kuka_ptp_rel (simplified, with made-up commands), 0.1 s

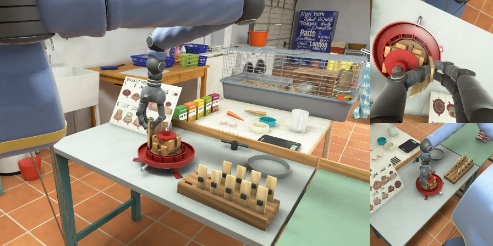R joints 95 11 -109 111 -67 1 66, 585 121 969, -6 7 -100, -54 84 9, 3, tips 0 -12 176, 15 14 178, -15 14 178. Torso joints 820. Base. Camera -22 -906 1415, 58 74 -34, 80 -60 4

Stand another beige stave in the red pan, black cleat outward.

PTP_REL {A1 -0.21, A2 -0.01, A3 -0.13, A4 -0.13, A5 0.09, A6 -0.19, A7 -0.14}
GRIP(0.0)
SET_thumb({thumb_x 0.0, thumb_y -0.8, thumb_z 1.2})
SET_index({index_x 0.0, index_y -1.5, index_z -1.3})
